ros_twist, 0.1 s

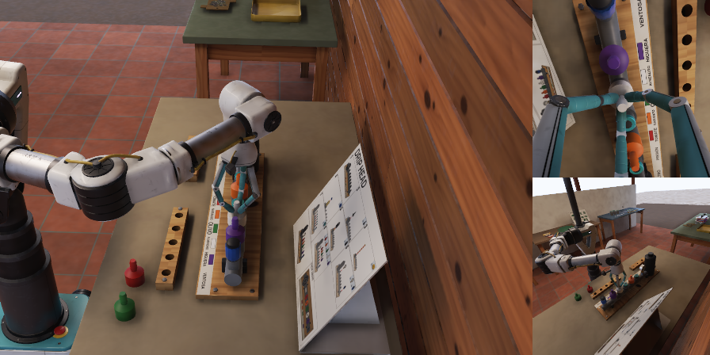R 629 -114 131, -4 2 -100, -75 66 5, 9, tips 0 -10 197, 10 6 198, -10 6 198. Base. Camera 695 -1285 1024, 0 83 -56, 100 1 2

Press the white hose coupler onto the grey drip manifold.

twist: {linear: {x: -0.003, y: 0.003, z: -0.023}, angular: {x: 0.00, y: 0.00, z: 0.00}}
gripper: {position: 0.022}
thumb: {thumb_x: 0.000, thumb_y: 0.000, thumb_z: 0.000}
index: {index_x: 0.000, index_y: 0.000, index_z: 0.000}
middle: {middle_x: 0.000, middle_y: 0.000, middle_z: 0.000}
cmd_vel: {linear: {x: 0.000, y: 0.000}, angular: {z: 0.00}}
